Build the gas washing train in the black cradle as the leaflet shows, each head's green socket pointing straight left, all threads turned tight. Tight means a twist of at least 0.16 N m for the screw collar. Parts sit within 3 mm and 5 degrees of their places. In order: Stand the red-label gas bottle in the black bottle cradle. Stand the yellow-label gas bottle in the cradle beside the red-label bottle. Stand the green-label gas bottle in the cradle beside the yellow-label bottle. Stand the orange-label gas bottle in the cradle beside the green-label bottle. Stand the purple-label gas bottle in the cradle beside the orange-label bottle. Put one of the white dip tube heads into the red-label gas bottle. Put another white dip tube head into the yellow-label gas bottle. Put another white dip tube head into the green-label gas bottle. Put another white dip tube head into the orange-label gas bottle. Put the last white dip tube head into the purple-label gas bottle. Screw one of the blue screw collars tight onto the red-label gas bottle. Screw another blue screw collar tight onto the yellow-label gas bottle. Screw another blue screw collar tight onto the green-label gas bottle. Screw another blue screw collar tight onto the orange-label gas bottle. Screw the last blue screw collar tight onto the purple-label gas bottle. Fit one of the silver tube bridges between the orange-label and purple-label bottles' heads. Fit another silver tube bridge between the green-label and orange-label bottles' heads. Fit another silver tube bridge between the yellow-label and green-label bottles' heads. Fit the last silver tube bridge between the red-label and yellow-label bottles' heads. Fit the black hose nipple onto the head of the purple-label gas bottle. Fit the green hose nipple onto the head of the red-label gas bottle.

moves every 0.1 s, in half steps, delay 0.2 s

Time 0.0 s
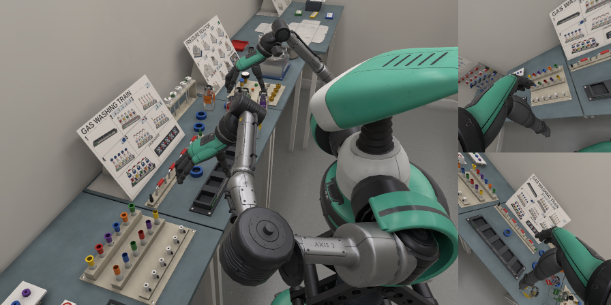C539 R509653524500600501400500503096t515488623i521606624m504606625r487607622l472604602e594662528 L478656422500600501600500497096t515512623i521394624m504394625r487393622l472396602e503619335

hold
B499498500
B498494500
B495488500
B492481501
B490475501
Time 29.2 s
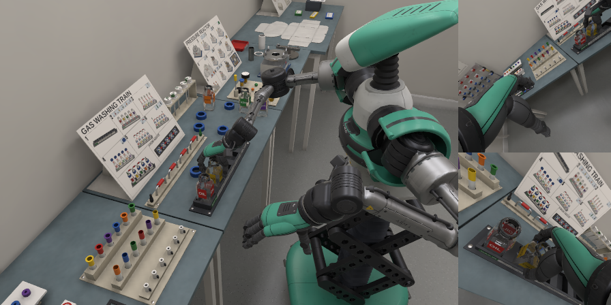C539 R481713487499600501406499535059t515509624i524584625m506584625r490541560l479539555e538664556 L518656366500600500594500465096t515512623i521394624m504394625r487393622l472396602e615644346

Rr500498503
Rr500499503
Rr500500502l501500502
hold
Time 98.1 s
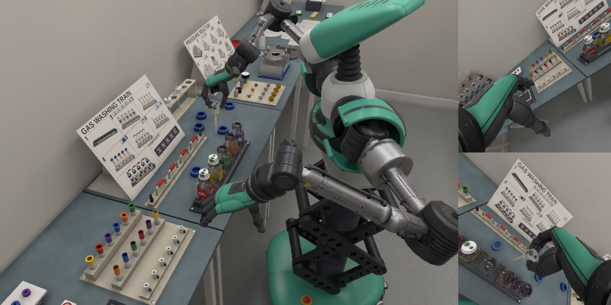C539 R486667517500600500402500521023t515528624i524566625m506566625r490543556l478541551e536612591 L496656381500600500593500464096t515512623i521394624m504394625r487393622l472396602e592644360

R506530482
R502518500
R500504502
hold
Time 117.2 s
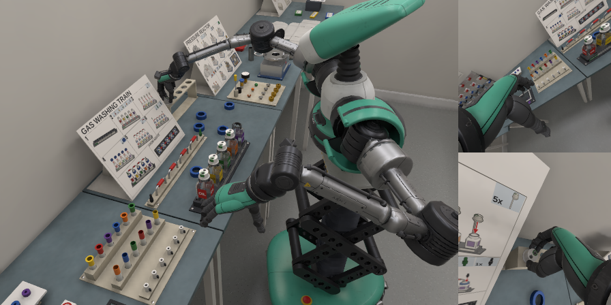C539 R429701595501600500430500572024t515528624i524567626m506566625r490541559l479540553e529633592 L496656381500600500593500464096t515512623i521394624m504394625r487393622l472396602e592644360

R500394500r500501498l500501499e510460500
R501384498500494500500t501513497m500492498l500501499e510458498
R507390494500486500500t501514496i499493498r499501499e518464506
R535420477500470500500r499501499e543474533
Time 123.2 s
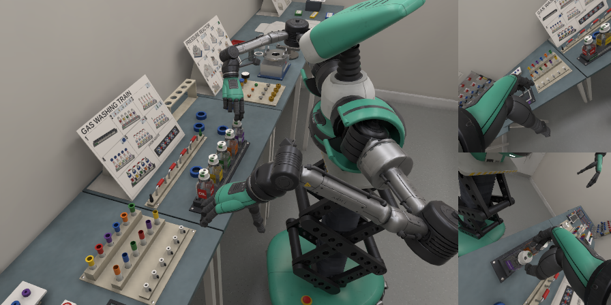C539 R503688543498600500515500401040t515520624i524574625m506575626r490540566l479539559e565638614 L496656380500600500593500464096t515512623i521394624m504394625r487393622l472396602e592644360

hold
hold
B500506497
B499516492
R500498498 B499528485
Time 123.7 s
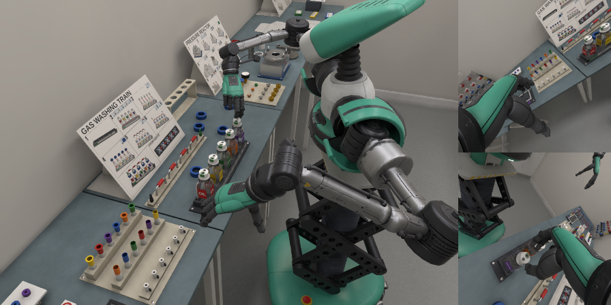C539 R503687543498600500515500401040t515520624i524574625m506575626r490540566l479539559e565638613 L496656381500600500593500464096t515512623i521394624m504394625r487393622l472396602e592644359

B499538480
B499547476
B498553474
B498555472
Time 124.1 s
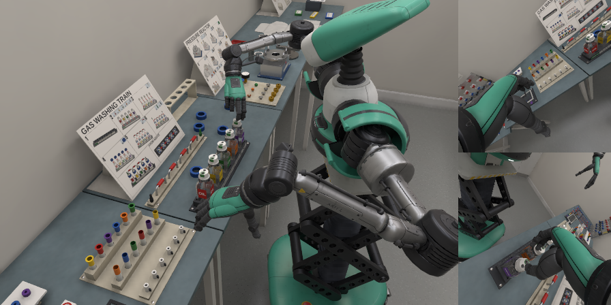C539 R505687536498600499511500401040t515520624i524574625m506575626r490540566l479539559e571638601 L491656373500600500592500460096t515512623i521394624m504394625r487393622l472396602e585644346

B499554472
B499551473
B499545477
B499537481
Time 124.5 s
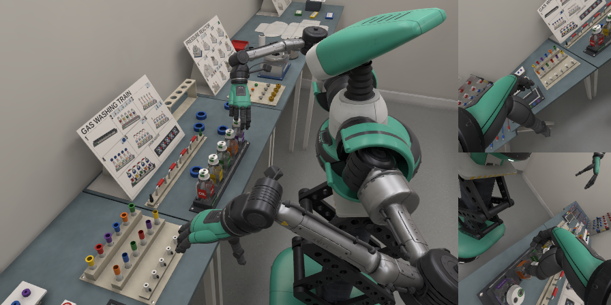C539 R509687520498600500503500400040t515520624i524574625m506575626r490540566l479539559e580638580 L483656359500600500588500453096t515512623i521394624m504394625r487393622l472396602e574644325

B499527486
B499515492
hold
hold
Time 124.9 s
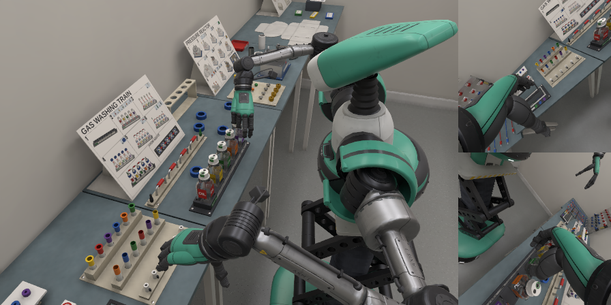C539 R510687509498600500498500400040t515520624i524574625m506575626r490540566l479539559e584638569 L476657350500600500586500449096t515512623i521394624m504394625r487393622l472396602e568644314

hold
hold
hold
hold
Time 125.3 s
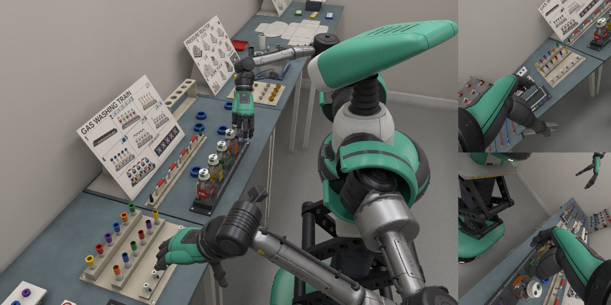C539 R511687511498600500498500400040t515520624i524574625m506575626r490540566l479539559e584638569 L476656352500600500586500449096t515512623i521394624m504394625r487393622l472396602e568644314

hold
hold
R495478514500512500500t500497500i499502500m500502500
R486460528500528500500t500491500i499508500m500508500
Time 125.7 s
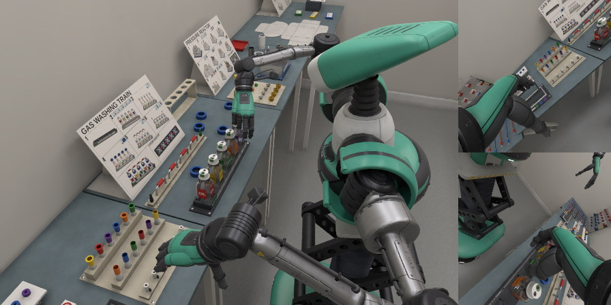C539 R511687510498600500498500400040t515520624i524574625m506575626r490540566l479539559e584638569 L476656351500600500586500449096t515512623i521394624m504394625r487393622l472396602e568644314

R471474559500544500500t500488500i500511500m500511500
R457506585500552500500
R449530603500556498500i500505500
R446536606500556498500
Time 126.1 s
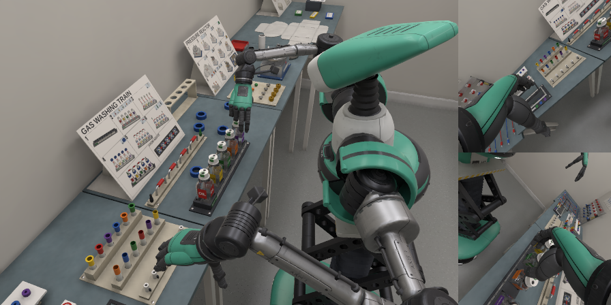C539 R507682518498600500477500403058t515511624i524583626m506584626r490540566l479539559e588639569 L476656351500600500586500449096t515512623i521394624m504394625r487393622l472396602e568644314

R447538604500556500500
R447536604500558500500
R449536603502558500500
R447536604502556500500
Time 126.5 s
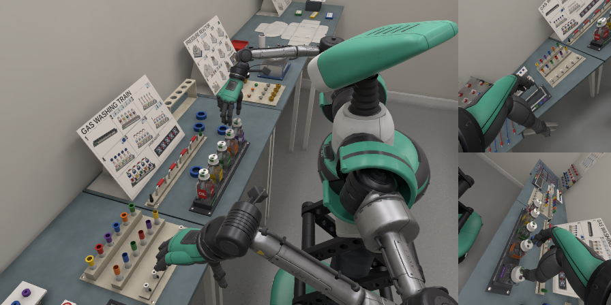C539 R496689538499600500442500419063t515507624i524586626m506586626r490540566l479539559e590641569 L476656351500600500586500449096t515512623i521394624m504394625r487393622l472396602e568644314

R447538604502556501500
R447536604500556502500
R447536604500558502500e469492499
R447536604500558502500e458490498
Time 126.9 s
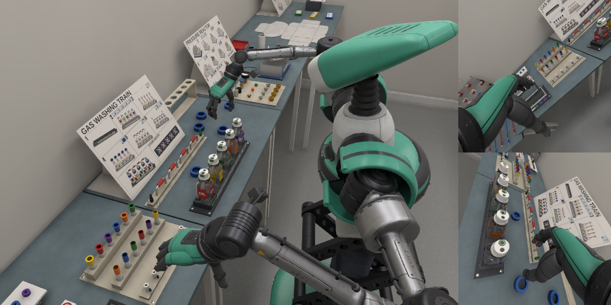C539 R485697559500600500415500447064t515507624i524586626m506586626r490540566l479539559e587641569 L476656351500600500586500449096t515512623i521394624m504394625r487393622l472396602e568644314

R447536604502556501500e452490495
R447538604502556500500
R445534602502556500500
R447536602502558501500
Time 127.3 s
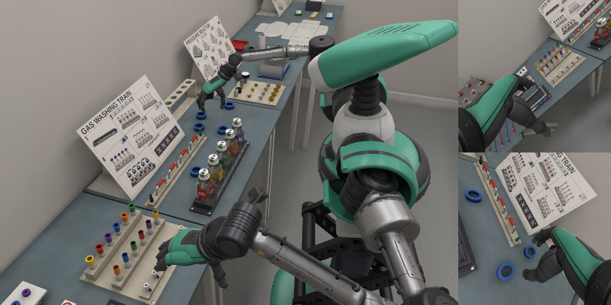C539 R475704580500600500401500484064t515507624i524586626m506586626r490540566l479539559e577640568 L476657351500600500586500449096t515512623i521394624m504394625r487393622l472396602e567645314

R451544594502556501500
R458554580500552502500
R473558548500536502500
R486554518502520501500
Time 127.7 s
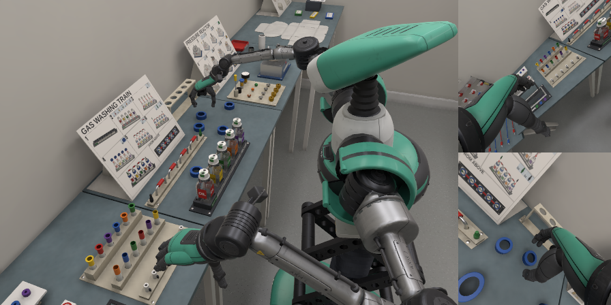C539 R465712600501600499403501523064t515507624i524586626m506586626r490540566l479539559e561642564 L476656351500600500586500449096t515512623i521394624m504394625r487393622l472396602e567644314

R496534501
hold
hold
hold
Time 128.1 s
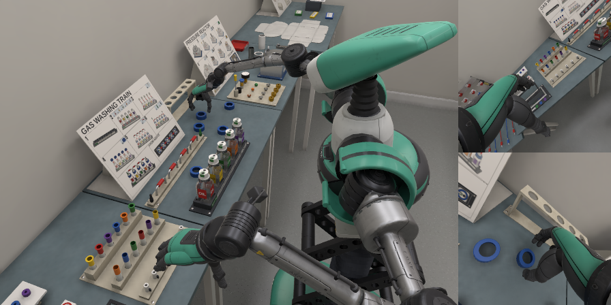C539 R463721604500600500406500535064t515507624i524586626m506586626r490540566l479539559e557645562 L476656351500600500586500449096t515512623i521394624m504394625r487393622l472396602e567644314

R500500500
hold
hold
R500514500500502500500t500504500i500496500m500496500
R500528502
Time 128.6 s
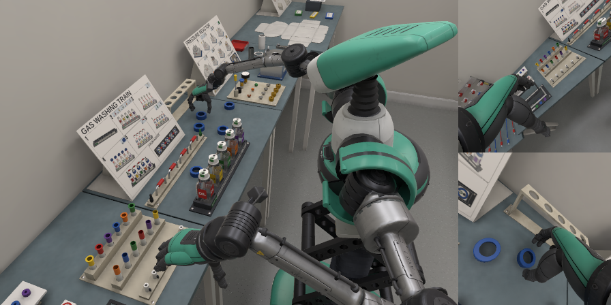C539 R463721604500600500406500535064t515507624i524586626m506586626r490540566l479539559e557645562 L476656351500600500586500449096t515512623i521394624m504394625r487393622l472396602e567644314

R500536502t500503500i500500499m500499500e484516492
R500532502t500509500i500497500m500496499r500500499l500500499e485512491
R500520500t500503500i500499500m500498499r500501500l500499500
Rt500507499i500495500m500495499r500501498l500500499
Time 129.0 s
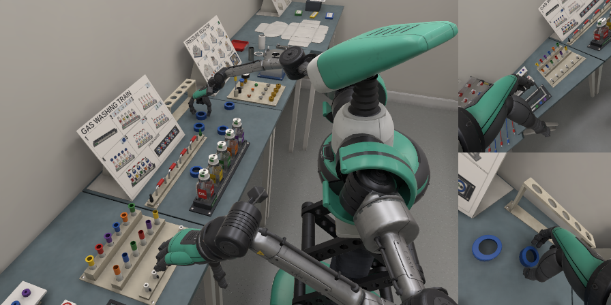C539 R463727604500600500407500536056t515512624i524584625m506583625r490540566l479539559e555648561 L476656351500600500586500449096t515512623i521394624m504394625r487393622l472396602e568644314

Rt500497500i501500500m500501500r500500501l500500501
Rt500501500i500498500m500498501
Rt500503500i500495500m500496500
Rm500495500
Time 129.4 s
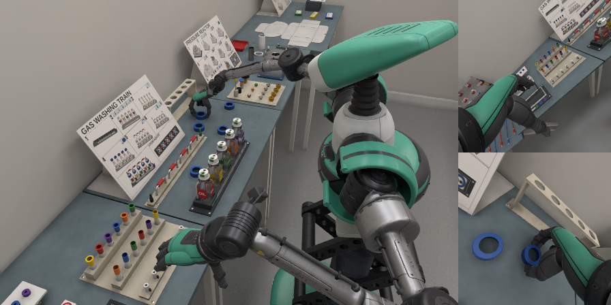C539 R463728604500600500407500536051t515515624i524581625m506580625r490540566l479539560e555648560 L476656351500600500586500449096t515512623i521394624m504394625r487393622l472396602e568644314

Rt500504500i500495500m500495500
Rt500499500i500499500m501500500
Rt500507499i500497499m500498499r500500499l500500499
Rt501516497i499494499m500494498r500500497l501500497
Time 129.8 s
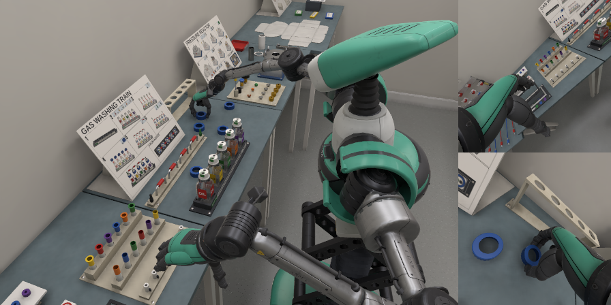C539 R463728604500600500407500536044t515517624i524577625m506576625r490540566l479539560e555648561 L476656351500600500586500449096t515512623i521394624m504394625r487393622l472396602e568644314

Rt501521496i499491499m500491498
Rr500500497
Rt501519496i499489498m500490498r500500497l501500497
Rr500500497
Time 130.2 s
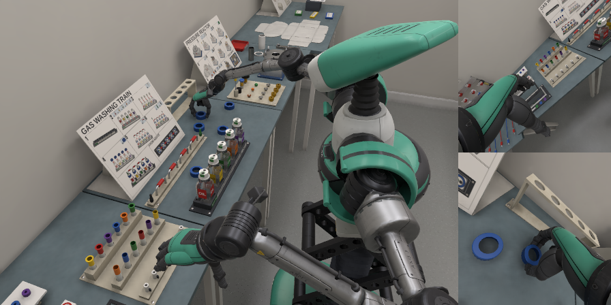C539 R463728604500600500407500536042t515520624i524577625m506576625r490540563l479539557e555648561 L476656351500600500586500449096t515512623i521394624m504394625r487393622l472396602e568644314

Rr500500497
Rr500500497l500500498
hold
R500484498500494500500
R501458496500482500500t502520496r500501498l500501498
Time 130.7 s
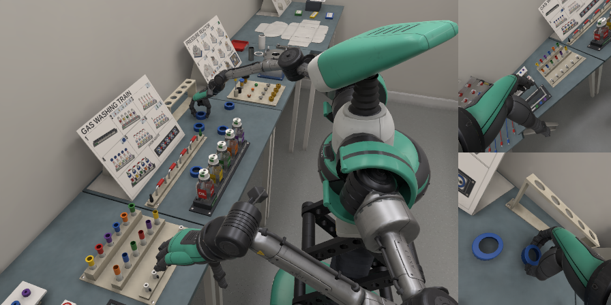C539 R463728604500600500407500536041t515519624i524576625m506575625r490540559l479539554e555648561 L476656351500600500586500449096t515512623i521394624m504394625r487393622l472396602e568644314

R503440472500464500500
R509444436500444500500
R509454403500430500500r499501499l500501499
R510464388498424499500
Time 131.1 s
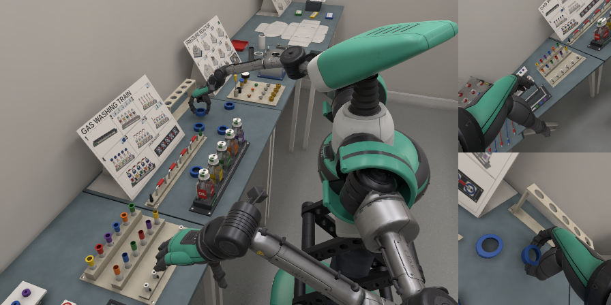C539 R463720601500600500402500520041t515519624i524576625m506575625r491541557l479540552e560646563 L476656351500600500586500449096t515512623i521394624m504394625r487393622l472396602e568644314

R509468385498422499500e516490504
R511470384498422499500r500502499l500501500
R511468384498424500500
R510468382498424500500
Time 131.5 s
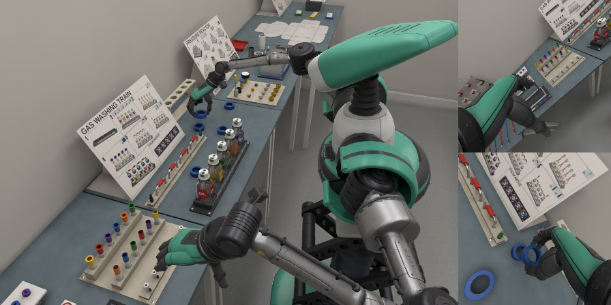C539 R465713579500600500405500468041t515519624i524576625m506575625r490541557l478541551e564644565 L476656351500600500586500449096t515512623i521394624m504394625r487393622l472396602e568644314

R508468383498424500500
R508468383500424498500e466492486
R508470383500424498500e458488481
R508468381500424498500e453488477
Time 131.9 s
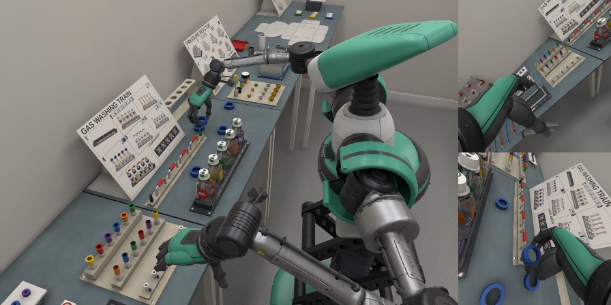C539 R467706557499600500433500425041t515519624i524576625m506575625r490543556l478542551e561643564 L476656351500600500586500449096t515512623i521394624m504394625r487393622l472396602e568644314

R510470380498424499500e446492472
R510468382498424499500e438492466
R509468385500424498500e439492460
R508468383500424498500e432488451
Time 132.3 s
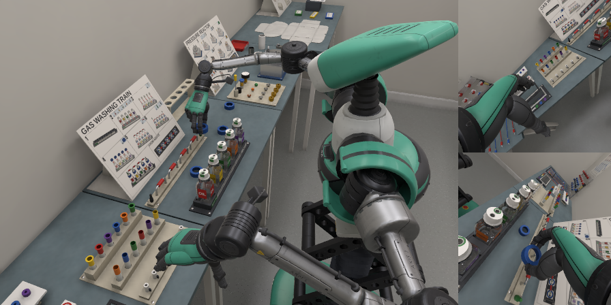C539 R469700533500600500480500402041t515519624i524576625m506575625r490543556l478542551e551641558 L476656351500600500586500449096t515512623i521394624m504394625r487393622l472396602e568644314

R508468383500424498500e430488443
R508468383500424500500e431488437
R511468384500426500500e431490430
R511468384500426498500e437486421
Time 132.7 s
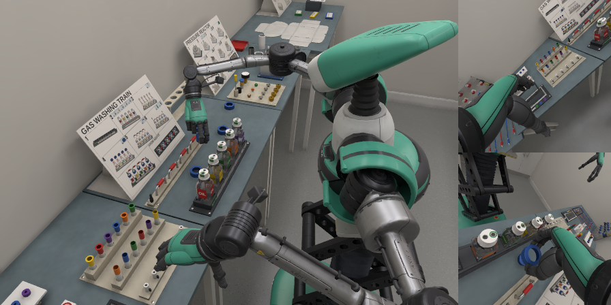C539 R470694510500600500532500405041t515519624i524576625m506575625r490543556l478542551e537639548 L476656351500600500586500449096t515512623i521394624m504394625r487393622l472396602e568644314

R511468384500426498500e437486411
R511468384500426500500e441488403
R510478390500426500500e447490396
R508490399500426500500e457496393
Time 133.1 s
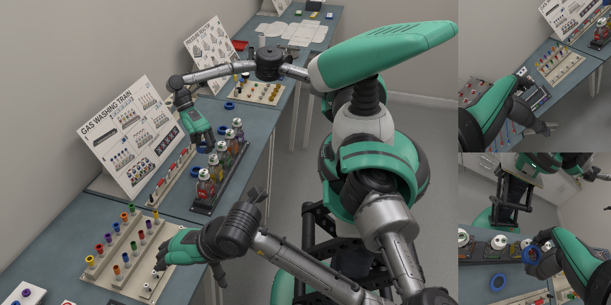C539 R473687487501600500575500434041t515519624i524576625m506575625r490543556l478542551e525636531 L476656351500600500586500449096t515512623i521394624m504394625r487393622l472396602e568644314

R508512424500438500500e468506411
R505536462500458500500e483518449
R500536492500480500500e492514477
R501522504e497508495
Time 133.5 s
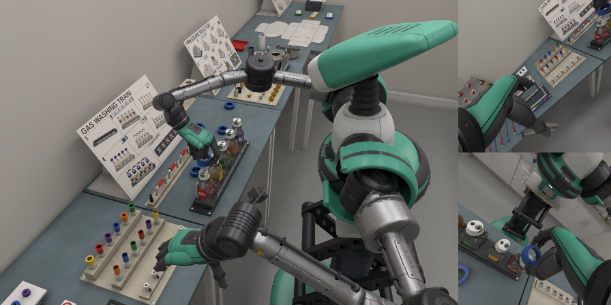C539 R474687469501600500597500475041t515519624i524576625m506575625r490543556l478542551e518637513 L476657351500600500586500449096t515512623i521394624m504394625r487393622l472396602e568644314

hold
hold
R500498500500500500500
hold
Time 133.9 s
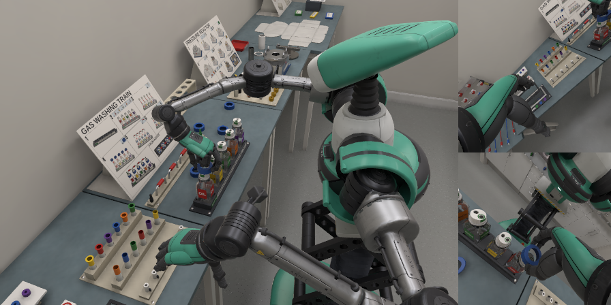C539 R474691469501600500598499481041t515519624i524576625m506575625r490543556l478542551e518638513 L476656351500600500586500449096t515512623i521394624m504394625r487393622l472396602e568644314

R500500500
hold
Rt503520496
R500500500
R498504499
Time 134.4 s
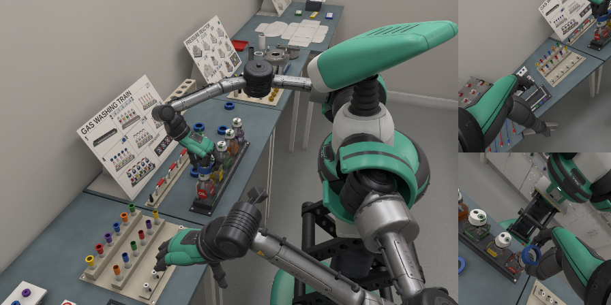C539 R474691469501600500598499481041t515519624i524576625m506575625r490543556l478542551e518638513 L476656351500600500586500449096t515512623i521394624m504394625r487393622l472396602e568644314

R496506499
R494508499
R496510499
R498512499
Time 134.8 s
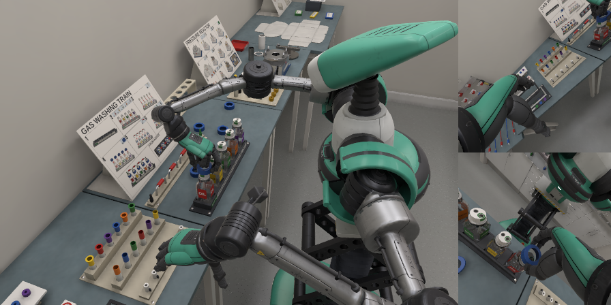C539 R473692469501600500598499481041t517519624i524576625m506575625r490543556l478542551e517639512 L476656351500600500586500449096t515512623i521394624m504394625r487393622l472396602e568644314

R500512500498500500500
R500512500
R500512500
R500512500
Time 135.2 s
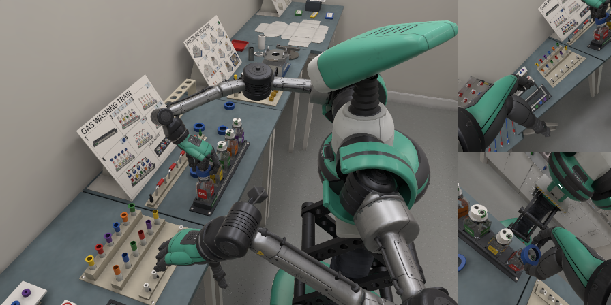C539 R473695468501600500598499481041t517519624i524576625m506575625r490543556l478542551e517640511 L476656351500600500586500449096t515512623i521394624m504394625r487393622l472396602e568644314

R500512500t500520496
R500512500
R500512502
R500512502
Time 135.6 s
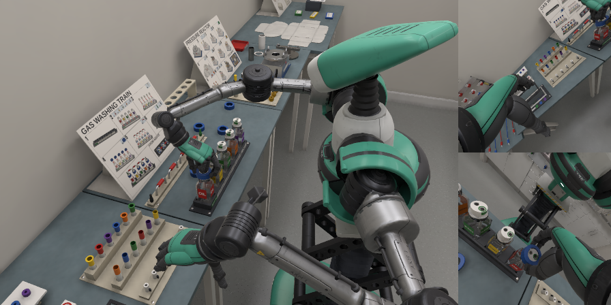C539 R473697468501600499598499481041t516519624i524576625m506575625r490543556l478542551e517641511 L476656351500600500586500449096t515512623i521394624m504394625r487393622l472396602e568644314

R500510500
R502510500
R502508500
R500500500
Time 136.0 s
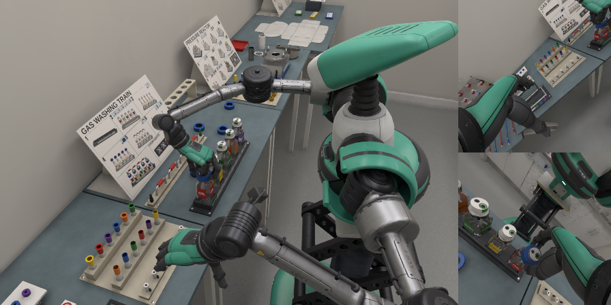C539 R473699468501600499598499481041t515519624i524576625m506575625r490543556l478542551e517642511 L476656351500600500586500449096t515512623i521394624m504394625r487393622l472396602e568644314

hold
hold
hold
hold
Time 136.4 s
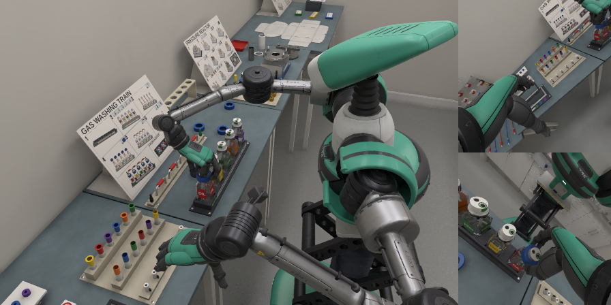C539 R473699468501600499598499481041t515519624i524576625m506575625r490543556l478542551e517642511 L476656351500600500586500449096t515512623i521394624m504394625r487393622l472396602e568644314

hold
R500500502500544500500
R500500502502586500500t503529492i498486498m500487496e523504577
R501500504500612500500t503531491i498485497m500485495
R503500503500614500500t504532490i498483497m500484495e545496606
R502500501500614500500
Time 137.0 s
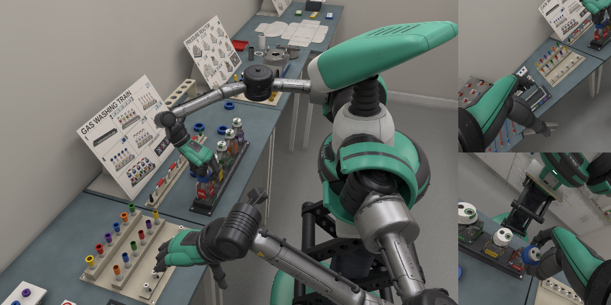C539 R473699468500600500585500447041t515519624i524576625m506575625r490543556l478542551e520643523 L476657351500600500586500449096t515512623i521394624m504394625r487393622l472396602e568644314

R502500501500614500500e561486598
R502500501498614500500e563478588
R502500501498612500500
R502500500498604500500e552452551
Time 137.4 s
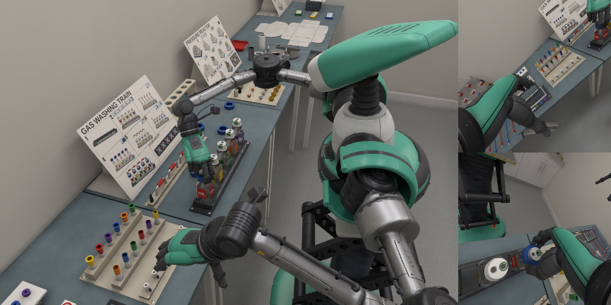C539 R473699468500600501523501403040t515520624i524575625m506575625r490543556l478542551e532640542 L476656351500600500586500449096t515512623i521394624m504394625r487393622l472396602e568644314

R502500500500596500500e538434528
R502500500500586500500e524420506
R501500498500578500500
R504500499500572502500
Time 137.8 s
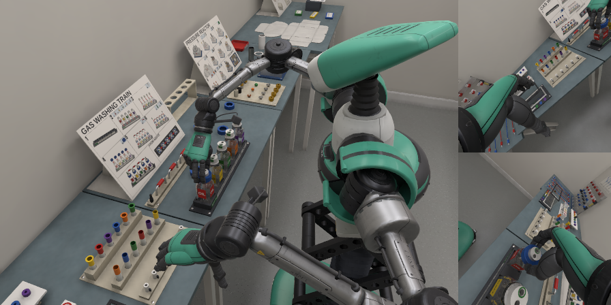C539 R474700468501600500455501411040t515520624i524576625m506575625r490543556l478542551e539629548 L476656351500600500586500449096t515512623i521394624m504394625r487393622l472396602e568644314

R504500499500570500500e501470489
R504502499502578500500e493506498
R500502498502586500500
R500500498502596501500
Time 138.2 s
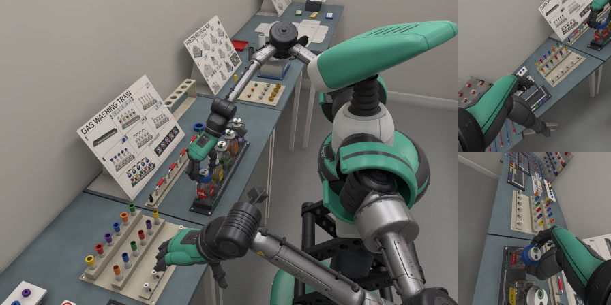C539 R474700468501600499418501443040t515520624i524576625m506575625r490543556l478542551e540622546 L476656351500600500586500449096t515512623i521394624m504394625r487393622l472396602e568644314

R500500498500606502500
R501500496500612500500e444494425
R499500496502614500500
R499500496502614500500e442502407
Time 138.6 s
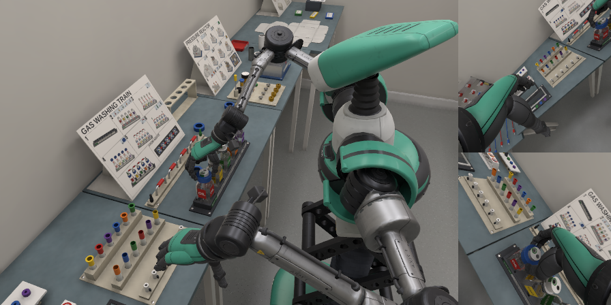C539 R474700468501600499400501507040t515520624i524575625m506575625r490543556l478542551e532622538 L476656351500600500586500449096t515512623i521394624m504394625r487393622l472396602e568644314

R500500498502614500500
R500500498502614500500e458516414
R500500498501614498500
R500502498501614498500
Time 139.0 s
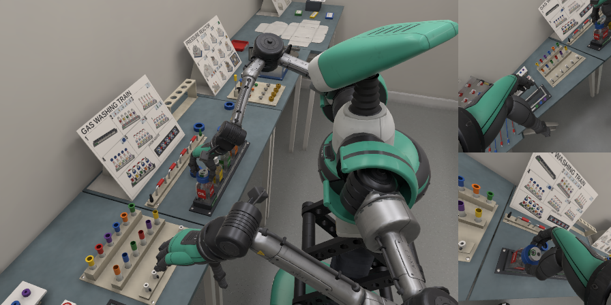C539 R474700468500600499434501575040t515520624i524575625m506575625r490543556l478542551e523624521 L476656351500600500586500449096t515512623i521394624m504394625r487393622l472396602e568644314

R500502500501614498500e477532433
R500502502501612498500t505531490m499484495e484516434
R500502502500612498500t504530491m499485495e491498438
R500500500500586500500t502515497i499492499m500493498e495496454
